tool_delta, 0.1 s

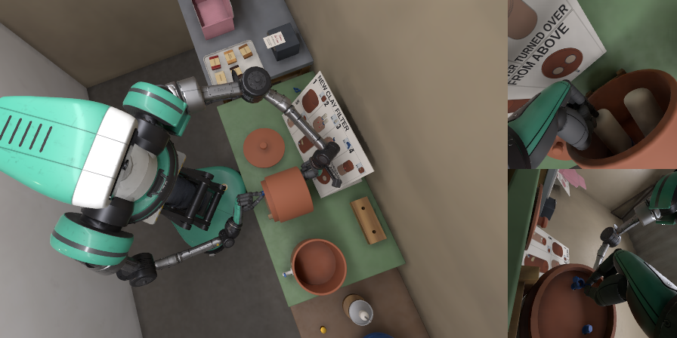R -71 1077 150, 92 -7 39, -37 -50 79, 0, tips 15 39 124, 16 52 126, 6 45 62, -10 43 56, -22 42 51. L 83 1086 212, -77 56 -30, -53 -83 -19, 0, tips 21 -44 80, 17 -51 126, 6 -43 74, -10 -40 66, -22 -39 60. Base. Camera 1191, -8 97 23, 100 9 0

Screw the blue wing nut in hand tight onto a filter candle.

R499500501500501500500t502511496i502488496m500500500r500500500l500500500 L500501500t500500500i501504499m500500501r500500500l500501500 B500500500
